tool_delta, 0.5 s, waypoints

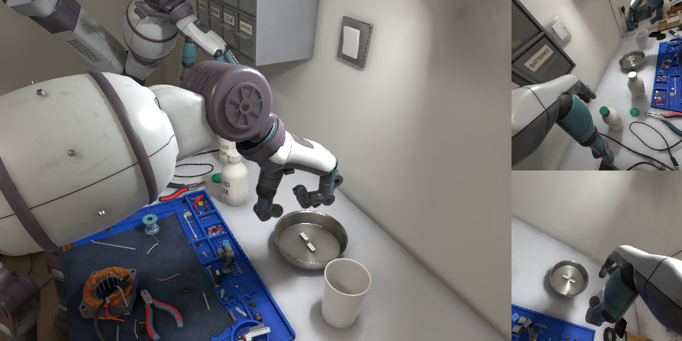R 74 382 437, 2 100 1, 93 -2 35, 30, tips 24 23 135, 24 93 136, 9 54 93. L -114 345 870, 0 100 0, -95 0 31, 119, tips 21 14 152, 30 -130 154, 6 -130 154. Camera 560, 1 57 82, 100 -2 0

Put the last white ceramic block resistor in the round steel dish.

done
